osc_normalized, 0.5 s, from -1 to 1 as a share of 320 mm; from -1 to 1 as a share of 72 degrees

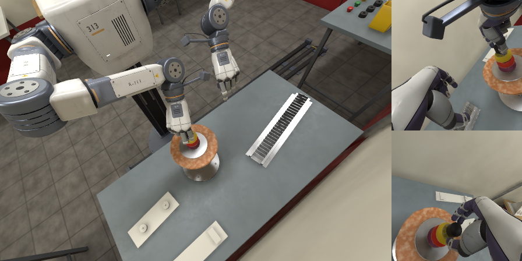R 500 16 1084, 0 0 -100, 86 -51 0, 35, tips 15 22 124, 24 71 126, 6 72 125, -10 41 61, -22 40 54. L 467 199 1126, 13 -6 -99, -91 40 -14, 39, tips 15 -10 124, 15 -83 125, 7 -44 74, -10 -41 66, -21 -39 60. Base. Camera 797 -67 1634, -45 17 -87, 58 80 -15

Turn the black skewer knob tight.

[-0.003, -0.004, -0.001, -0.001, 0.006, 0.798, 0.29, 0.000, 0.000, 0.000, 0.000, 0.000, 0.000, 0.000, 0.000, 0.000, 0.000, -0.001, 0.008, 0.001, -0.002, 0.011, 0.000, 0.000, 0.000, 0.000, 0.000, 0.000, 0.20, 0.000, 0.000, 0.000, 0.000, 0.000, 0.000, 0.000, 0.000, 0.000, 0.000, 0.000, 0.000, 0.000, 0.000, 0.000, 0.000, 0.000, 0.000]
